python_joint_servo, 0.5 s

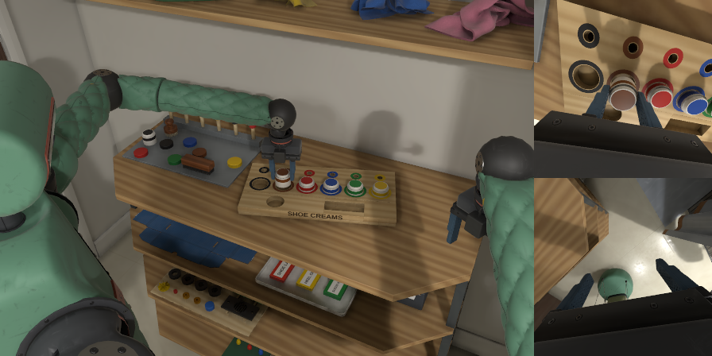R joints 70 48 -52 107 -97 115 -127, 751 -289 1080, 0 0 -100, 0 -100 0, 110. L joints 80 60 -89 105 83 -83 93, 753 364 868, 0 0 -100, 73 -68 0, 46. Torso joints 644. Camera 102 -636 1773, 41 68 -61, 84 -54 -5
right.servo_j([1.224, 0.844, -0.907, 1.867, -1.695, 2.010, -2.225])
right.gripper.move(0.110)
left.servo_j([1.398, 1.045, -1.557, 1.835, 1.441, -1.456, 1.618])
left.gripper.move(0.046)
torso.move(0.644)

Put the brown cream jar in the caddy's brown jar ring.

left.servo_j([1.385, 1.042, -1.560, 1.830, 1.431, -1.444, 1.616])
left.gripper.move(0.040)
